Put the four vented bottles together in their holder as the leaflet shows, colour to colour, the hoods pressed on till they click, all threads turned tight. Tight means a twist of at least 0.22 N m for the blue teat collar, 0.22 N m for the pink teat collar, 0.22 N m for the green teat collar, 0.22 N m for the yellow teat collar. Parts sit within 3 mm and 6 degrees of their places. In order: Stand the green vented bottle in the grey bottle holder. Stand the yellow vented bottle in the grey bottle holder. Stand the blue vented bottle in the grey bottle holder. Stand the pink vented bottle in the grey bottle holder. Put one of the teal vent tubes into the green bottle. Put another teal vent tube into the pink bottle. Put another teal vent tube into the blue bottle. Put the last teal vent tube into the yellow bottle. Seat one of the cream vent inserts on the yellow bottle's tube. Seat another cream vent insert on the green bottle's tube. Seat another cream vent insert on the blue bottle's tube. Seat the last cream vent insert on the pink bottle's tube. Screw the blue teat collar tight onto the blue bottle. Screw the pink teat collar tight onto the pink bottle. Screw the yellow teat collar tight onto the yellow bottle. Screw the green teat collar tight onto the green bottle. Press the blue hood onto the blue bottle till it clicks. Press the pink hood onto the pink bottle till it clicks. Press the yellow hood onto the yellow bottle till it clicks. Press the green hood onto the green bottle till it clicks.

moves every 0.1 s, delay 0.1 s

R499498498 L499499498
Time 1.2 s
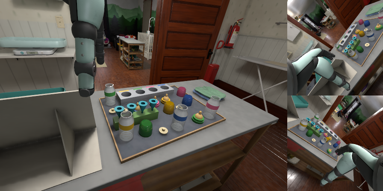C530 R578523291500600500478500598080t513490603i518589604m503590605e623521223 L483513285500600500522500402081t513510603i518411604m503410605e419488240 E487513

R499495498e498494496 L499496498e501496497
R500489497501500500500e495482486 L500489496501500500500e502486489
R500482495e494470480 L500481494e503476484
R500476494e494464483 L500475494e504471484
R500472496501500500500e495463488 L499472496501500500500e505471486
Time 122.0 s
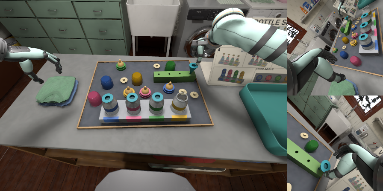C554 R555586363500600500506500600053t513506605i518573605m503573606e605547285 L421569320500600500437500422046t512490605i518432605m503431605e369519239 E503545

hold
hold
R501508500
R501518500
R500520500
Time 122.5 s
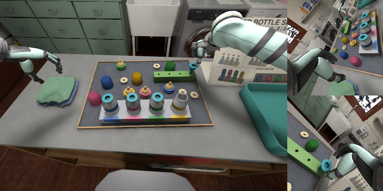C554 R555589363500600500506500600053t512506605i518573605m503573606e605547284 L422569320500600500437501422046t512490605i518432605m503431605e369519240 E503545

R501517499
R501512499
R500507499
R500503499
hold
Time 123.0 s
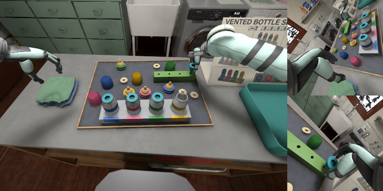C554 R555596363500600500506500600053t512506605i518573605m503573606e605552284 L422569320500600500437500422046t512490605i518432605m503431605e369519239 E503545

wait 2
Rt500505500i500495500m500494500
Rt500511500i500489500m500489500
Rt500511500i500489500m500489500
Rt500504500i500498500m500499500
Ri500498500m500498500
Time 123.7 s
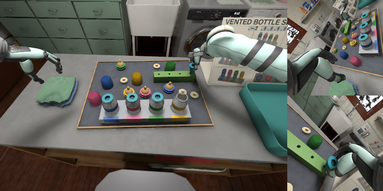C554 R555597363500600500506500600037t513514605i518564606m503564606e605552284 L422569320500600500437500422046t512490605i518432605m503431605e369519239 E503545

Rt500499500
Rt500504499i500495499m500496499
Rt500502500i500498500
Rt500502500i500498500
Rt501505499i500496499m500498499
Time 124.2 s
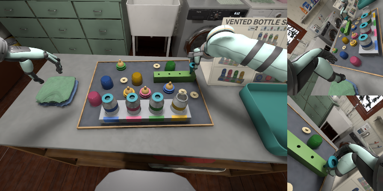C554 R555597363500600500506500600032t513516604i518561605m503561605e605552284 L422569320500600500437500422046t512490605i518432605m503431605e369519239 E503545

Rt501504499i500497499m500499500
Rt500505499i500497499m500498500
R501496498500499501500t500503500i500498500
R501493498500496501500
R500487499500492500500t500504500i500497500
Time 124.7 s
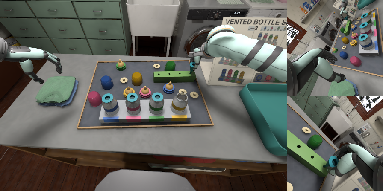C554 R555596363500600500506500600029t513518604i518560605m503560605e605552284 L422569320500600500437500422046t512490605i518432605m503431605e369519239 E503545

R500478499500487500500
R500469498500484500500m500498500
R500460496500483500500t500503500
R496457488500483500500
R489457476500483500500t500502500i500498500
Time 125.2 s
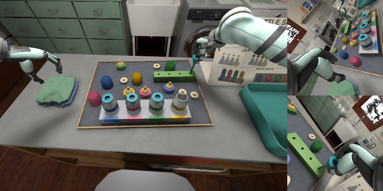C554 R555583362500600500481500598028t513518604i518559605m503559605e607547282 L422569320500600500437500422046t512490605i518432605m503431605e369519239 E503545

R484463465500483500500t500502500i500499500
R481471458500483500500t500501500
R479478454499483501500m500499500
R478483452499483501500
R478488451499483500500
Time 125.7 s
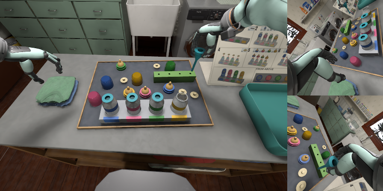C554 R546565343500600501450499587029t513517605i518559605m503559605e613539276 L422569320500600500437501422046t512490605i518432605m503431605e369519240 E503545

R477491450498483500500t500501500
R478495453498483500500
R482500460499483500500
R487503470499484501500
R492505481499487501500
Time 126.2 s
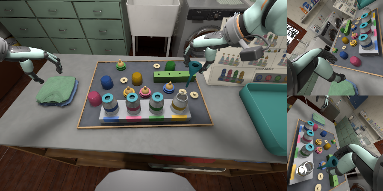C554 R534562319501600501425500566030t513517605i518559605m503559605e616536272 L422569320500600500437500422046t512490605i518432605m503431605e369519240 E503545

R496505489499491500500
Ri500499500
R500500498
hold
hold
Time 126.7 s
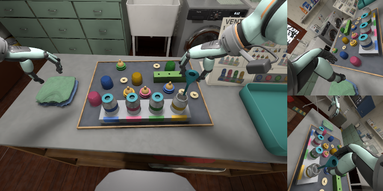C554 R532564313500600500417500555030t513517605i518559605m503559605e616538272 L422569320500600500437500422046t512490605i518432605m503431605e369519240 E503545

R499510498502501500500
R498523497504501500500
R499533497
R500539498
R501535499
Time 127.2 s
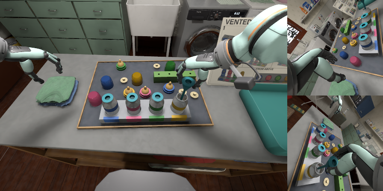C554 R531573313500600504417498556030t513517605i518559605m503559605e617543271 L422569320500600500437500422046t512490605i518432605m503431605e369519240 E503545

R501527499
R500519498
R500511498
R500504499
hold
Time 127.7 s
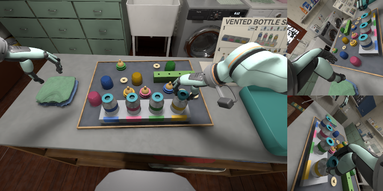C554 R531588313500600504417498556029t513517605i518559605m503559605e618551270 L422569320500600500437500422046t512490605i518432605m503431605e369519240 E503545

hold
hold
R501502499t500501500i499500500
R501503499t500501500i500501500
R501504499t500499500m500501500
